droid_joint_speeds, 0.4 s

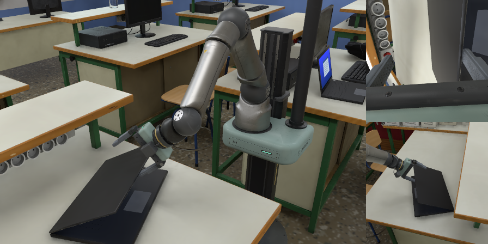R joints -4 34 2 97 -68 55 28, 645 -107 178, 31 -72 -62, -25 57 -78, 110. Torso joints 488. Camera 1245 539 731, -72 -54 -45, -59 80 -1

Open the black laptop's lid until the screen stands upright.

[0.09, -0.07, 0.00, -0.13, 0.09, 0.02, -0.26, 0.00, 0.000]
